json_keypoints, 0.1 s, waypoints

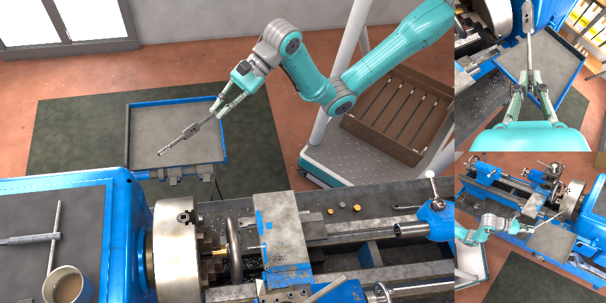R 986 -322 448, 83 -19 -53, -4 -96 29, 9. Camera 1419 58 1186, -41 -33 -85, -62 78 -1
{"arm": {"points": [886.7, -298.3, 511.1, 986.4, -308.0, 443.4, 985.2, -335.4, 451.7]}}

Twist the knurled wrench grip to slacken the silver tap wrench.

{"arm": {"points": [887.3, -316.3, 518.6, 982.9, -329.2, 446.6, 981.9, -348.5, 451.4]}}
